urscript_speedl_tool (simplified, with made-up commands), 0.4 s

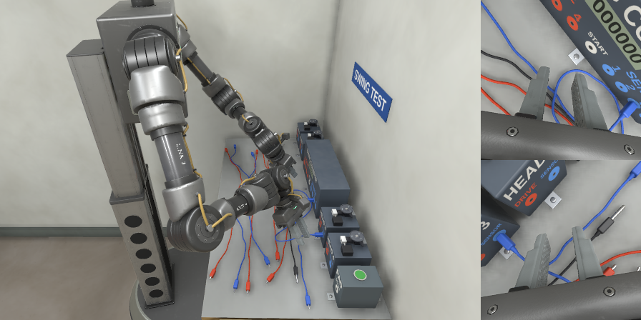R 171 722 639, 42 85 -32, -61 1 -79, 26. L 181 721 975, 51 83 22, 58 -13 -81, 26. Base. Camera 1590, -2 56 83, 100 3 0

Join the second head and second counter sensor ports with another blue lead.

right: speedl(in_tool([0.033, 0.057, 0.023, -0.37, 0.04, 0.57]), a=5)
right: rq_move(195)
left: speedl(in_tool([0.077, -0.101, 0.035, 0.43, 0.04, -0.53]), a=5)
left: rq_move(195)
set_base([0.000, 0.000, 0.000])
